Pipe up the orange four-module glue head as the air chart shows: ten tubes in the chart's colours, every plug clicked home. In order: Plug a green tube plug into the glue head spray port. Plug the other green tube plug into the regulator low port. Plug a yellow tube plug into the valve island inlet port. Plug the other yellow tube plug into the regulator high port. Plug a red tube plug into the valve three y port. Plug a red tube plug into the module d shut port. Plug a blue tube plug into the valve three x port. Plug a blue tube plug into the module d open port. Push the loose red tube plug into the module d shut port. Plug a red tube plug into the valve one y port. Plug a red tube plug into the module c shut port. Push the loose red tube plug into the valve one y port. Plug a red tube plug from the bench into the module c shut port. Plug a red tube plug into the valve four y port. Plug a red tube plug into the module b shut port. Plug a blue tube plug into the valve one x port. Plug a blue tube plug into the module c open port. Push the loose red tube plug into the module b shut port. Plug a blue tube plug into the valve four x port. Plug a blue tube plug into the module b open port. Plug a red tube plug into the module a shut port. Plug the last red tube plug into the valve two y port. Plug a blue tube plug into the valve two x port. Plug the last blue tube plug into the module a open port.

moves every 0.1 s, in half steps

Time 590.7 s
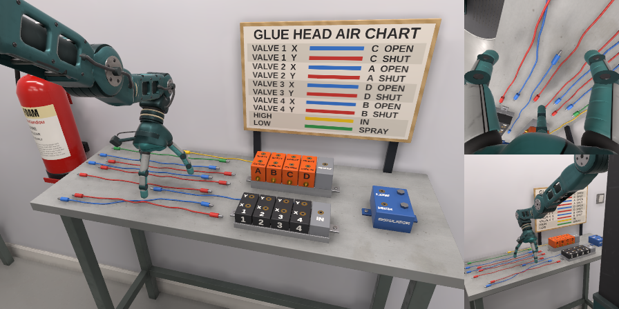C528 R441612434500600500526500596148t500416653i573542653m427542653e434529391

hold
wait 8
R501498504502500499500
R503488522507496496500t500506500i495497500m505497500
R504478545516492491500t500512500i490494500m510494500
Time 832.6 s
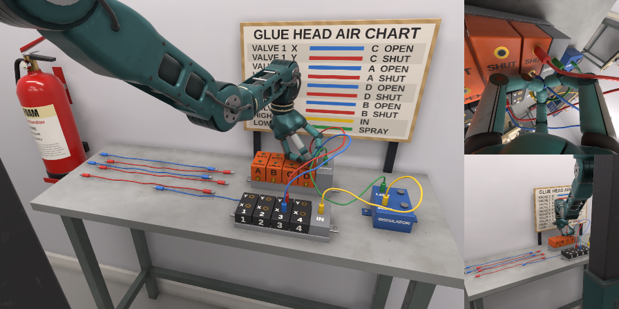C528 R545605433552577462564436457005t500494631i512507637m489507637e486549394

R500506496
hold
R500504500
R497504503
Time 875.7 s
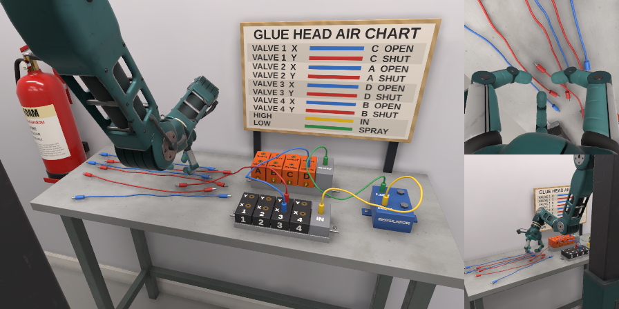C528 R454615444495599515596501528036t500474637i523513637m477513637e457559375

R493568505482482477500
R497540503484492492500
R500516500
hold
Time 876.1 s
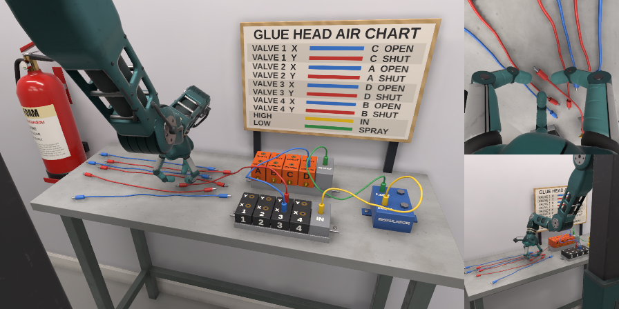C528 R453623444501600505594497534036t500474637i523513637m477513637e456555383

R501500497500500500500
hold
hold
R498516501500504500500t500505500i497498500m503498500
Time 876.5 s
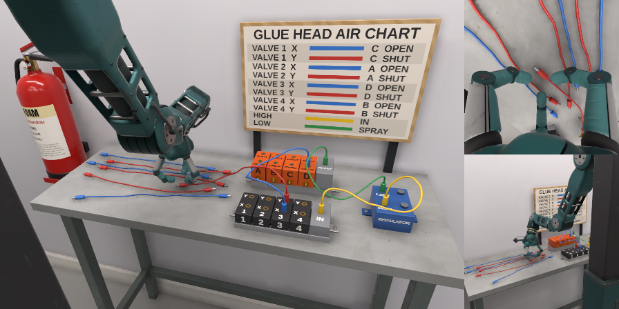C528 R453623444501600505594497534035t500474637i523513637m477513637e456555383

R500532500500506500500t500506500i495497500m505497500
R500536500
R500526500t500502499i497498498m503498498
R500516500i499499500m501499500
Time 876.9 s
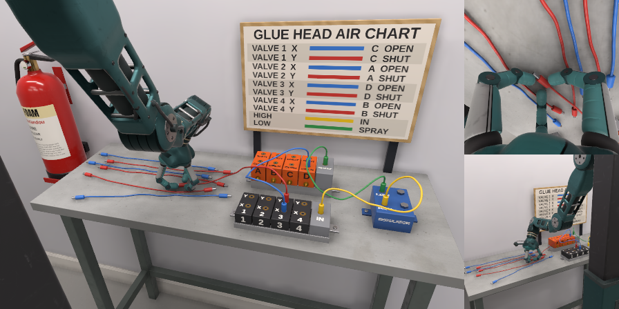C528 R453630444501600505595497532024t500479636i518510636m482510636e456554384

R500508500t500501499i496498498m504498498
Rt500504497i493496496m508496496
Rt500500501i500500501m499500500
Rt500501501i500500501m501500501
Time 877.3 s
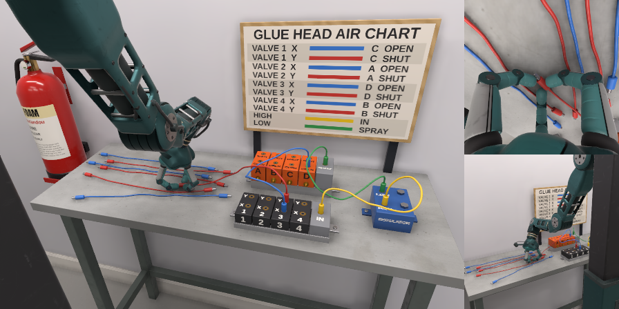C528 R453630444501600505595497532018t500481635i515509635m486508635e456554384

Rt500503502i502501502m498501502
Rm499501501
Rt500505500
Rt500505500
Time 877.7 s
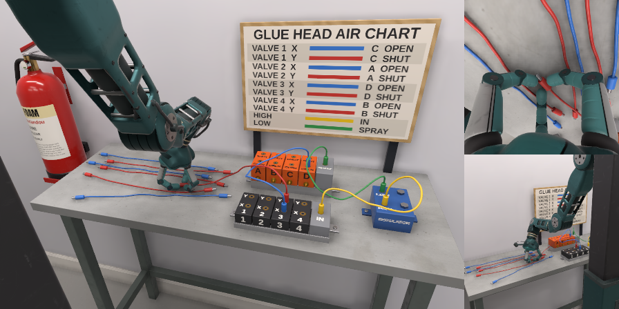C528 R453630444501600505595497532018t500485636i516509636m484509636e456554384

hold
Rt500504500
Rt500502498i495497498m505497498
Rt500504496i491495495m509495495
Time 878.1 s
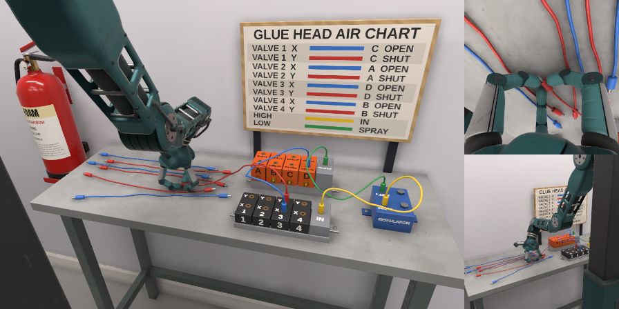C528 R453630444501600505595497532013t500489636i515509636m486508636e456554384

Rt500503497i493496496m506496496
Rm504498498
Ri493496496m504498497
Rt500504498i492495496m506497497
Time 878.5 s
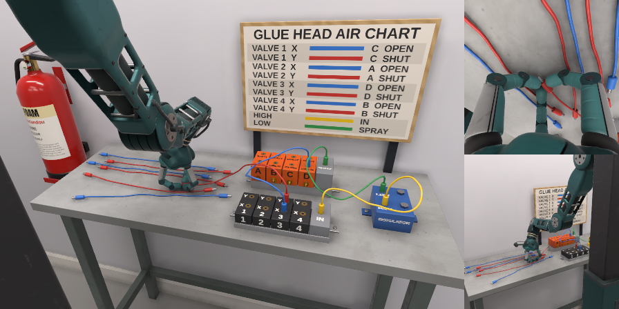C528 R453630444501600505595497532010t500490635i514508636m488507635e456554384

Ri491495495m506496496
hold
Rt500504498m506496496
hold
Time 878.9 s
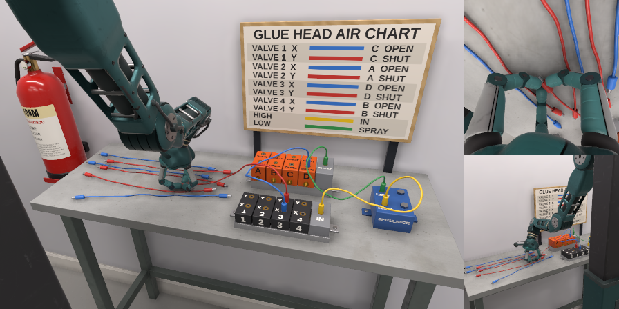C528 R453630444501600505595497532009t500491635i514508636m489506635e456554384

R500494500
R500490500500502500500
R500486500500516500500
R500486500500532500500
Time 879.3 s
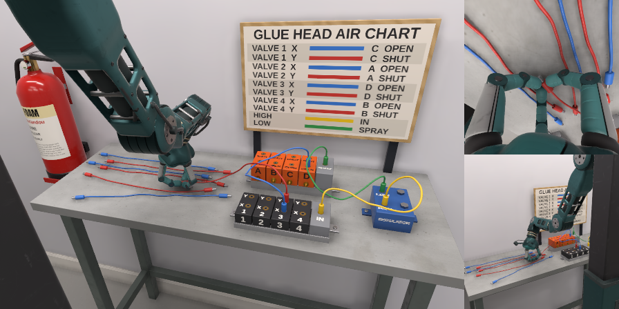C528 R453628444502600505597497524009t500491635i514508636m489506635e456555383

R496486500500550500500
R494486500500562500500
R490490502500568500500t500505497i490494494m507496495
R489496505500568500500t500506496i489493493m508495494
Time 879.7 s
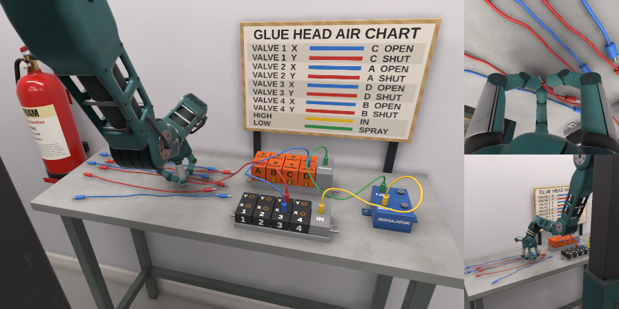C528 R452626444504600504599497487009t500491635i514508636m489506635e455559376

R490504502500570500500t500507496i487493492m509495493
R492508501502568499500t500507495i487492491
R496512500503554501500
R498512501501538502500
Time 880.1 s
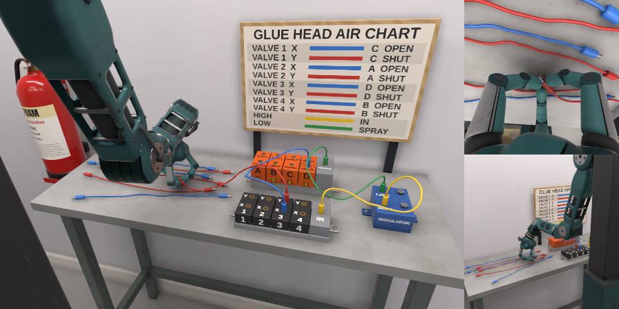C528 R451627445504600502581498441008t500492635i515508636m490506635e452561369

R500512500500520500500t500505496i488493492m507496494
R500512500t500503498i492496496m504498497
R500510500t500501499i497498499m501499499
Rt500499500i500500501m499500500
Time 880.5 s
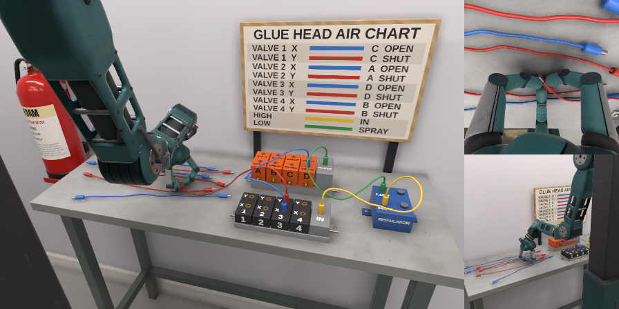C528 R451630445505600501578497437008t500491635i515509637m490506635e452562368

Ri501500500m499501500
Rt500498500i501501499m498501500
Rt500497500i502501499m497502500
Rt500491501i505503499m495503500
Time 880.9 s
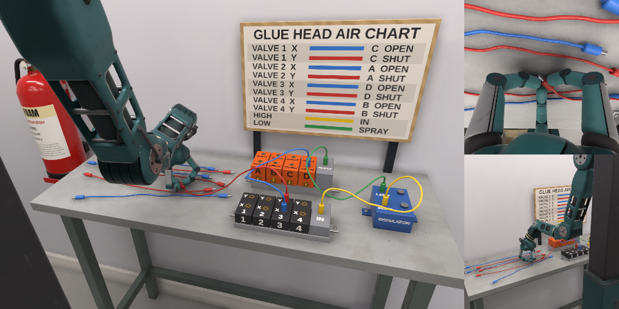C528 R451630445505600501578497437013t500489635i517510637m488507635e452562368

Rt500491501m495503501
Ri503502500
Ri499500500m497502501
R500498500t500499500i497499500
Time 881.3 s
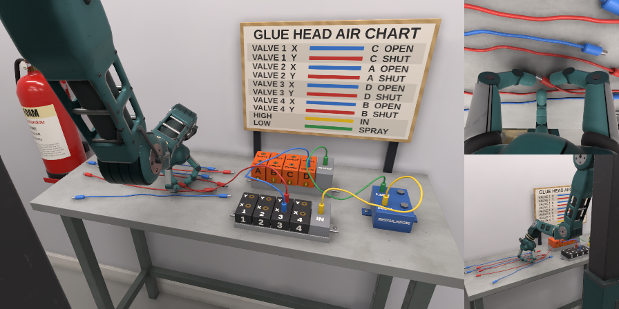C528 R451630445505600501578497437025t500481636i521512636m484510636e452562368

R500490500
R500480500i498499500
R500470500
R500466500
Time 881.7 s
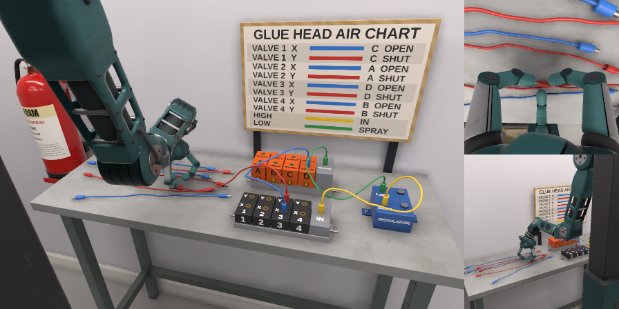C528 R451625445505600502578497437024t500480636i518510636m482510637e452562368

R500476500
hold
hold
R500500500
R500496500
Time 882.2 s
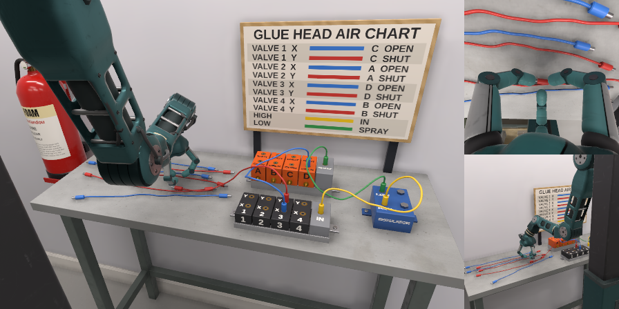C528 R451623445505600501578497437024t500480636i518510636m482510637e452562368

R501476497502496506500
R504454494508490514500
R512436488514482529500
R518432480520474542500
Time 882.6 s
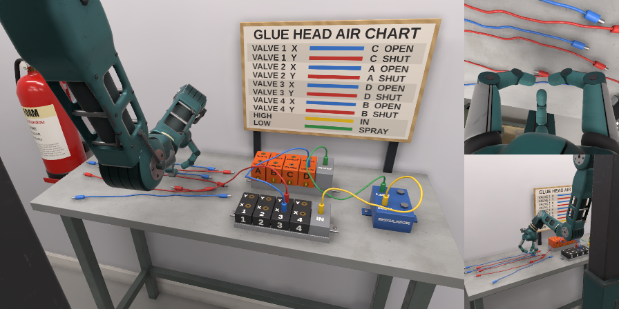C528 R452613443490599509582513445024t500480636i518510636m482510637e453562366

R522452476520468548500
R522480476522468547500
R515502485519474540500
R504514494512484528500
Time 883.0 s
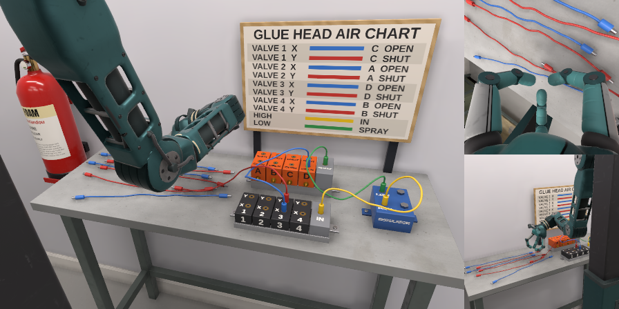C528 R454609439459589517583545466024t500480636i518510636m482510637e460562365

R500512500505492513500
hold
hold
hold
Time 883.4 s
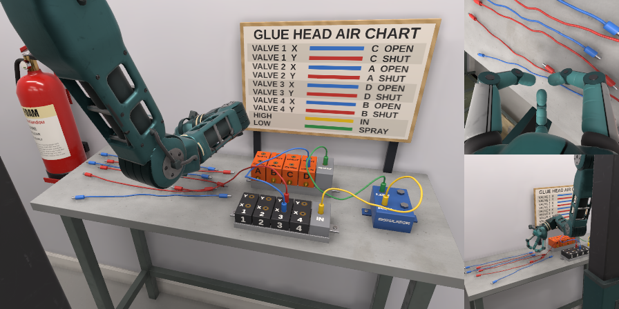C528 R454610439455588518582548468024t500480636i518510636m482510637e462561367

R500504500
R500518500e501518502
R500534500e501536502
R500546500e501546502
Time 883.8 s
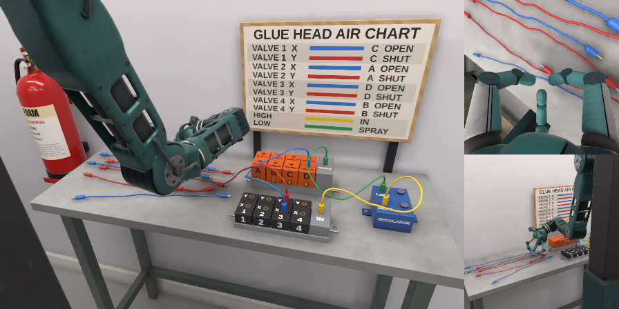C528 R454615439455588518582548468024t500480636i518510636m482510637e462564367

R500548500e501544502
R500542500e500542500
R500528500e500536500
hold
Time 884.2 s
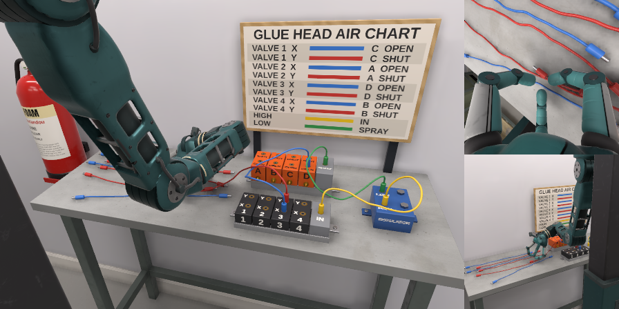C528 R454622440455588518582548468024t500480636i518510636m482510637e462573367

hold
hold
hold
hold
R492514501499504498500m501499500
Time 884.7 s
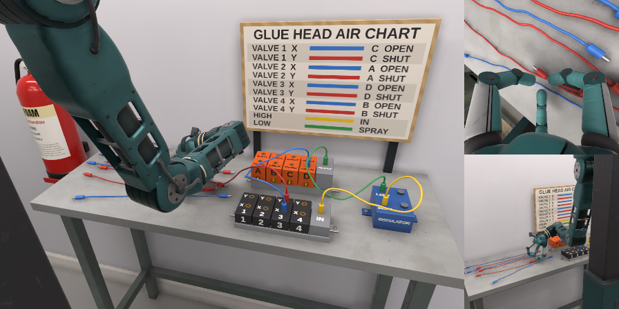C528 R454622439455588518582548468024t500480636i518510636m482510637e462574367

R484528504497510499500t500502499i496498498m504498498
R482532503t500501500i498499500m502499500
R488526503t500502499i497498498m503498498
R493520503t500500501i500500501m499500501
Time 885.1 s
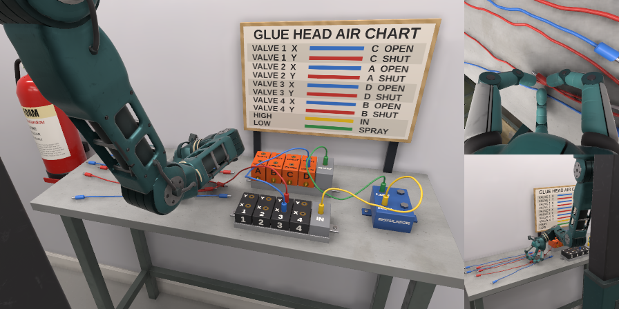C528 R451628440456588518580547464019t500481636i516509636m485509636e460574366

R497516503t500502501i499499501m502499501
R498512501t500504501i497498501m503498501
R498512501t500505500
R498514501t500505500i496498501m504498501
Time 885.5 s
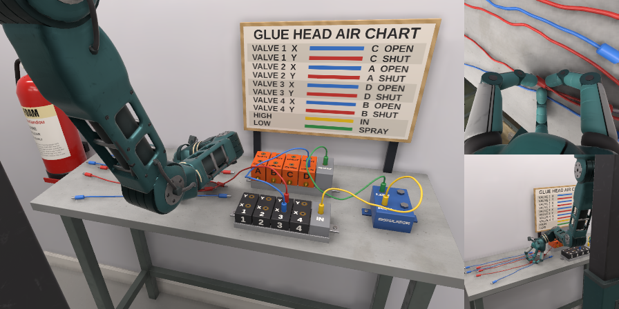C528 R451629440457588519581547465015t500484636i514508636m487508636e460574366

R498514501i501500500m504498500
Rm500500501
Rt500504501
hold
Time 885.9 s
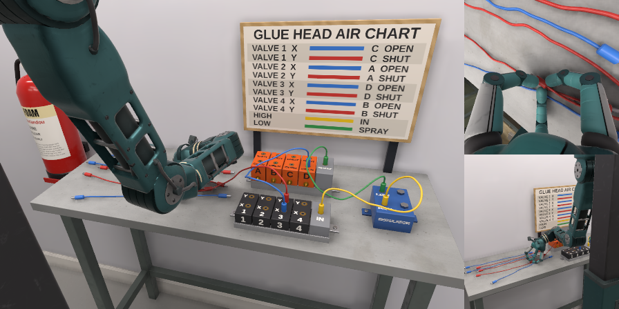C528 R451629441456588519580548465013t500486636i514508636m487507637e460574366

hold
Rt500503501
Rt500503501
hold
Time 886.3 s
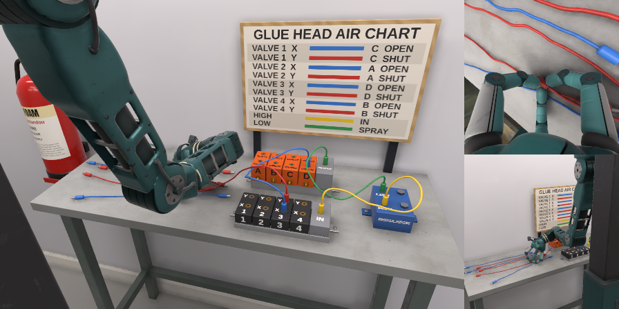C528 R451629441456588519580548465013t500488635i515508636m487508637e460574366

hold
hold
Rt500503501
hold
hold
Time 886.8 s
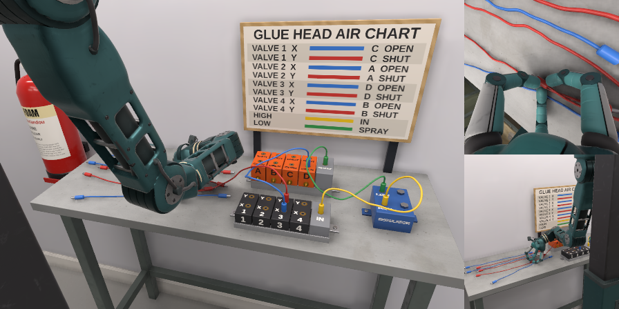C528 R451629441456588519580548465012t500489635i515508636m487508637e460574366

hold
R499508498t500492502i501501500m497502500
R499504498
R497502499t500486502i505503500m492504500
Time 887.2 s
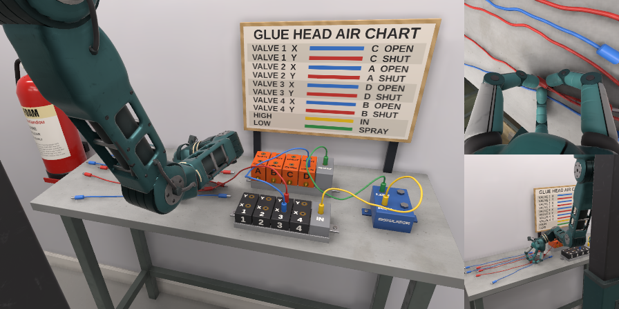C528 R451629441457588519581547464016t500484636i515509636m487508636e460574366

Rm491505500
Rt500496500i505503501m491505501
Rt500501499i504502500
Rm495503502
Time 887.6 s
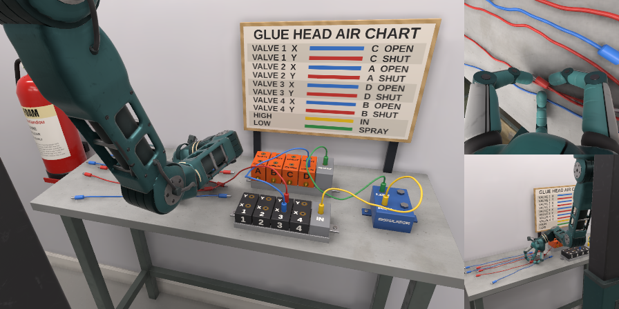C528 R450629441457588519581547464030t500476637i519511636m480512635e460574366

R502500499
R507490497t500501500i501501501m497502502
R513478495i500500501m498501502
R517470493i499499500
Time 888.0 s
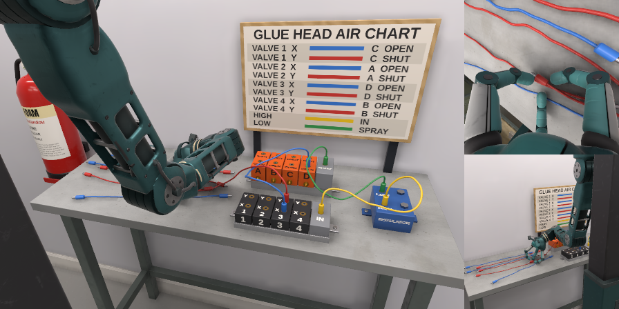C528 R452627440457588519581547464033t500478636i521512637m477513637e460574365

R515470494i498499500m503498500
R509480496m504498499
R504492498
hold
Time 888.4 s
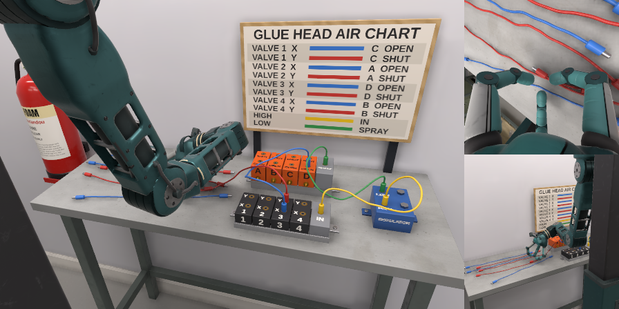C528 R454622439457588519581547464029t500478636i520511637m480512636e461574365

hold
R494512502502492499500t500504500i497498500m504498500
R490524502502486499500t500501499i497498498m503498498
R488528503500488500500t500501500i498499500m501499500
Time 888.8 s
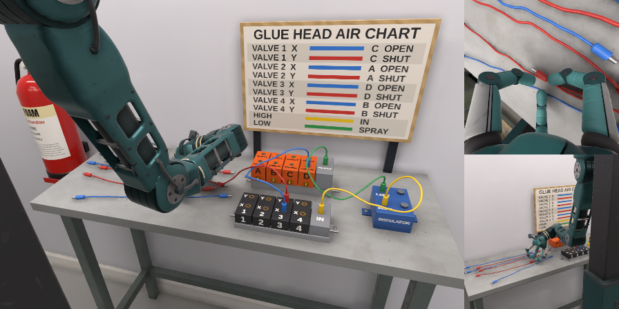C528 R452625439456588517583547470023t500480636i517510636m483510636e461574367

R488526503t500500499i498499499m501499499
R493520503t500504499i495497498m505497498
R494516502t500504501i497498501m503498501
R498512501t500504501i497498501m503498501
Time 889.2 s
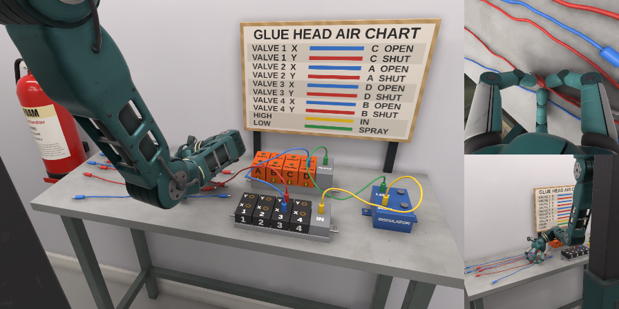C528 R451629440455588516583547470016t500483636i514508635m486508635e461573368

R500510500t500503501i497498502m502499502
Rt500504500i496498500m503498501
Ri500500501m503498501
Rt500504500i501500499m504498500
Rt500504500m500500501
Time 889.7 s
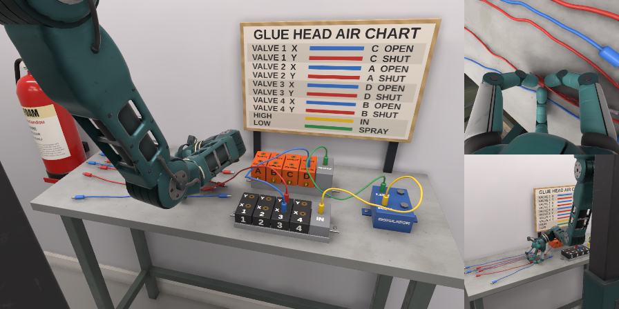C528 R451629440455588516583548471013t500485636i513508637m487507637e461573368

R498512501
Rt500504501m499500500
hold
hold
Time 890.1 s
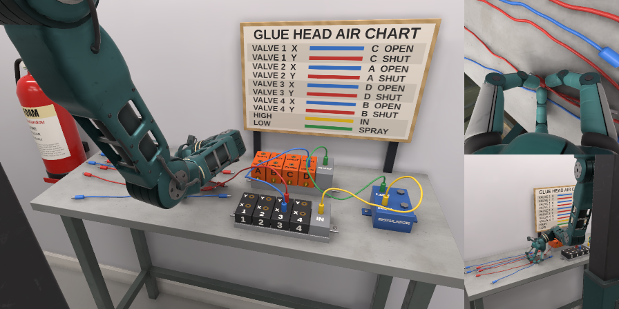C528 R451629440455588516583548471012t500488635i514508636m487508637e462573369

Rt500503501
Rt500503501
hold
hold
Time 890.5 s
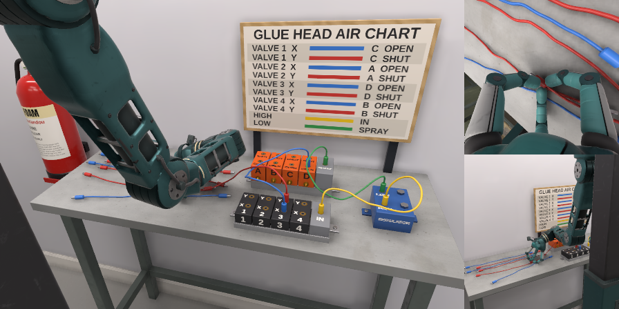C528 R451629440455588516583548471011t500489635i514508636m487508637e462573369

Rt500503501
hold
Rt500500499i497499499m503498498
Rt500503498i494496496m507496495
Rt500506496i490494493m510494493
hold
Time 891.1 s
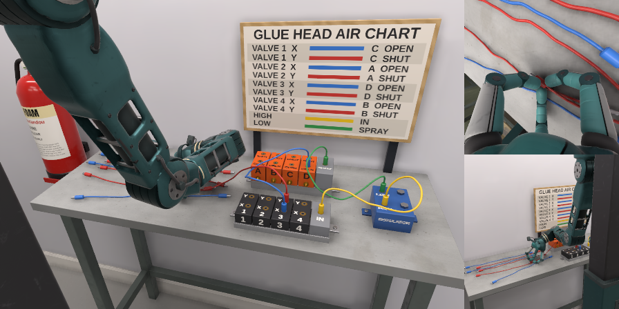C528 R451629440455588516583548471010t500490633i513508636m487507635e461573368

hold
R500498500t500502500
R500484500502502499500m510494494
R503464501509500496500t500501501i489494492
